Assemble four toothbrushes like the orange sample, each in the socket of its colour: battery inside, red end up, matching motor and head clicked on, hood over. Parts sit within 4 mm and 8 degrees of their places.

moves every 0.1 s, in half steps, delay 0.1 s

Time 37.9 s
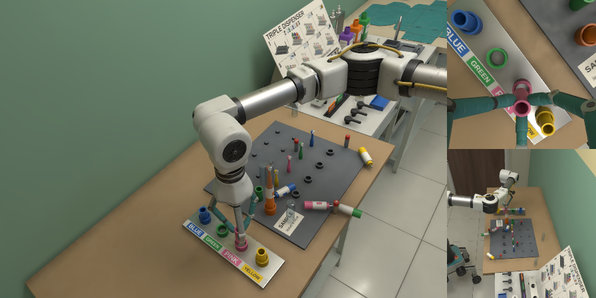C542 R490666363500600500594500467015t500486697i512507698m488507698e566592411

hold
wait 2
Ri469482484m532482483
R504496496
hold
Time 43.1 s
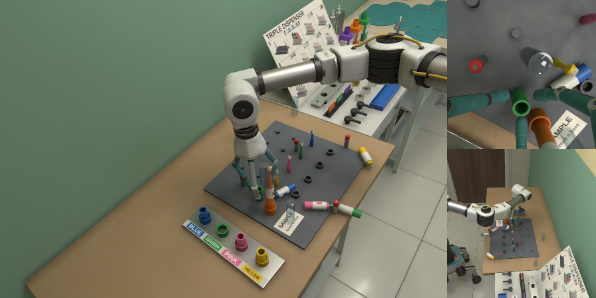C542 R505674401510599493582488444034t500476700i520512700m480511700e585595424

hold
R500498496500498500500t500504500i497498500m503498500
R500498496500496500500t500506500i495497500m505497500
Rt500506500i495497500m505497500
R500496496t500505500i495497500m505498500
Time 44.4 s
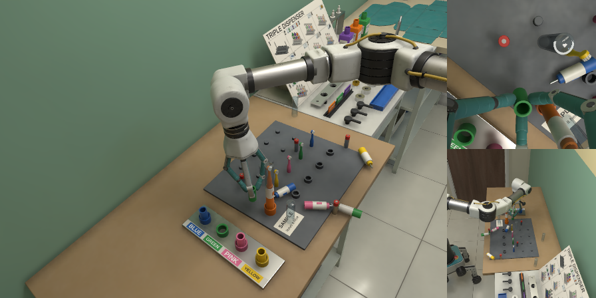C542 R498667394511599495591488459017t500486699i513508699m487508699e578593421

R409488404502454500500t500508498
R420494416502458500500
R436498433500468500500
R453498449500476500500t500507498i490494496m510494496
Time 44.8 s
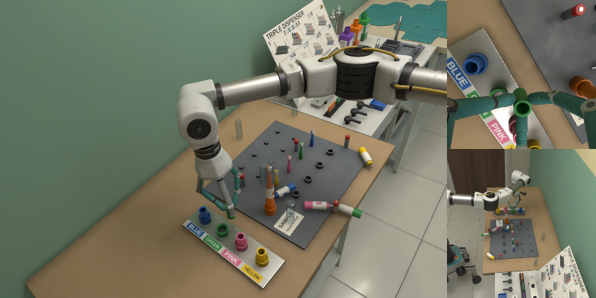C542 R483665379512599499598488484017t500486699i513508699m487508699e562591407

R473498469500486500500t500506498i491494497m509495497
R487498485i492495497
hold
hold
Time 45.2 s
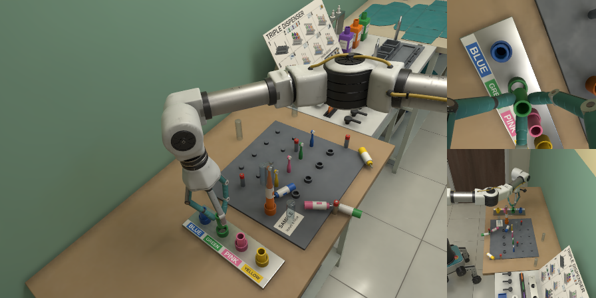C542 R478666375513599500599487493017t500485699i513508699m487508699e555591399

Ri491494497
hold
R502504496500500502500
R504516498500500504500
R504524498
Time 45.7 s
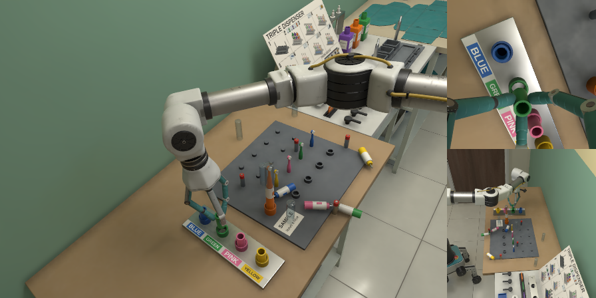C542 R478666375512599500599488493017t500485699i513508699m487508699e555591399

R504528498502500504500
R502528496
R500528496
R502524498
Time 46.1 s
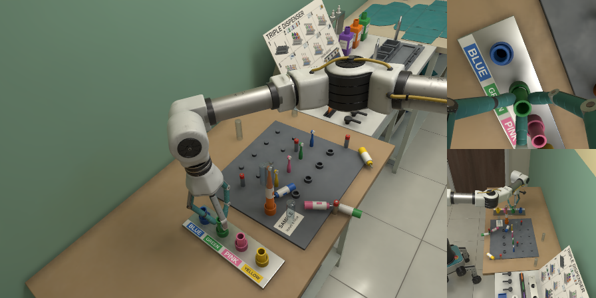C542 R478671375510599500599490493017t500485699i513508699m487508699e556593400

R502516498
hold
hold
hold
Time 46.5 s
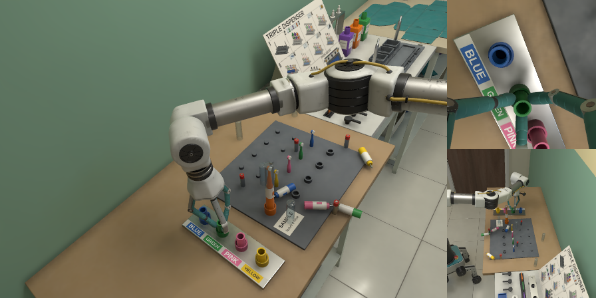C542 R478674375510600500599490493017t500485699i513508699m487508699e556595400

R502498498500498500500t500505499i493496498m507496498
R502498498500496500500t500502499i498499499m502499499
Rt500499500i501500500m499500500
Rt500499500i501501500m499501500
R500496496500498500500t500498500i502501500m499501500
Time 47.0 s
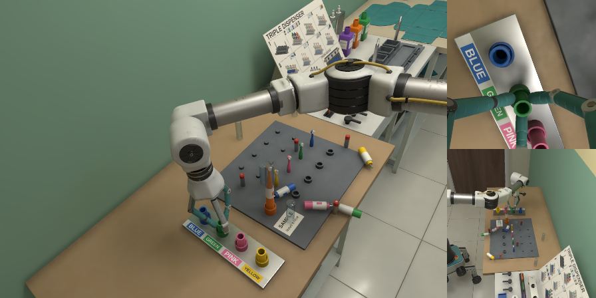C542 R478674375510599500599490494020t500484699i514508700m486508699e556595400

R502492498t500497500i502501500m498501500
R504470502t500494500i505503500m495503500
R509448515500500502500
R525440555499502506500t500496500m496502500
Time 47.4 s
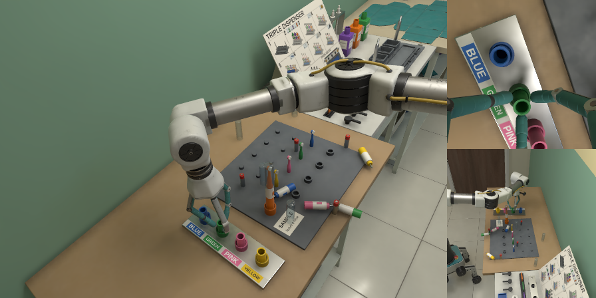C542 R478672375510599500599490495029t500479699i518511700m482510699e557594400

R543450597499502508500
R557470632499502510500
R562486645499502510500
R560500639499502508500
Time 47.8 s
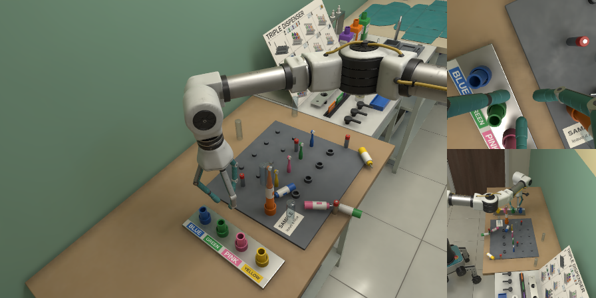C542 R484665391505600500600495494034t500477699i520512700m480512700e565591410

R552504622501502508500e579496558
R543506597
R531504571501500506500
R520502542
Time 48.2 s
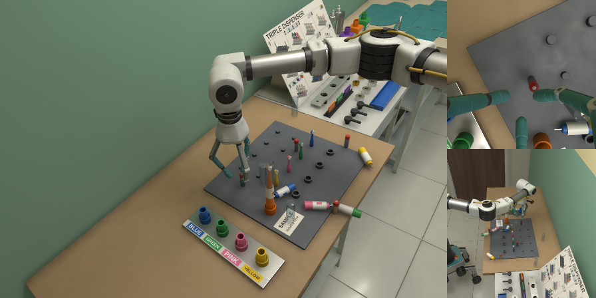C542 R492666411501600500600499493034t500477699i520512700m480512700e579590421

R510500519500500502500
hold
hold
hold
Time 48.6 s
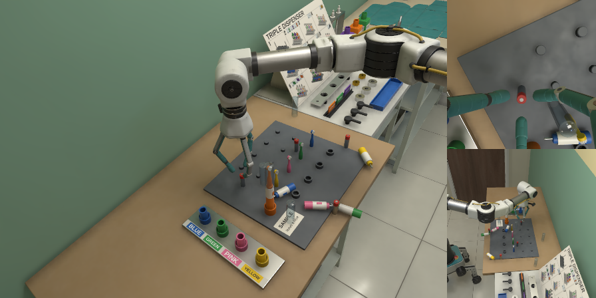C542 R493667416500600500600500493034t500477699i520512700m480512700e583590424

R502510496i499499500m501500500
R502522496t500510498i487492496m513493496
R502532496502502500500t500502500i498498500m502499500
R502530496t500506499i492495498m507495498
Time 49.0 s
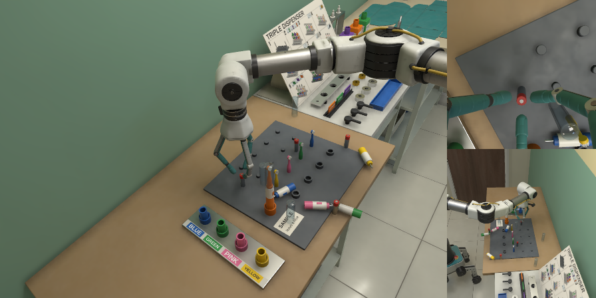C542 R493669415500600500600500493020t500482698i513508698m486508698e583591424

R502520496t500498501i504503502m496502502
R500508496500500500500i503502501
hold
hold
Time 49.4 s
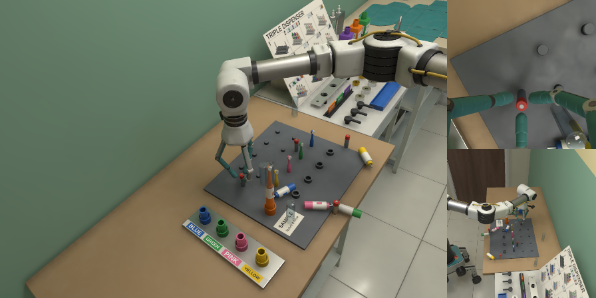C542 R493673415500600500600500492024t500481699i516509699m484509699e582592423

hold
R504496498500498500500t500502500i498499500m502499500
R504496498500496500500t500504500i496498500m504498500
Rt500504500i496497500
Rt500504500i496497500m504498500
